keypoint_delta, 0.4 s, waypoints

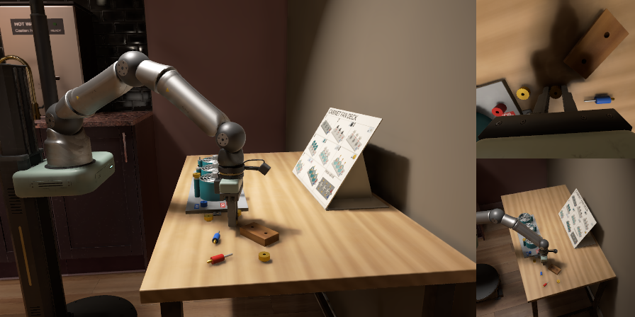R -21 359 817, 1 100 0, -12 0 -99, 23. Camera 374, 0 23 97, 100 2 0

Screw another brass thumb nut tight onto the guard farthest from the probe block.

R500488500497500477503500523
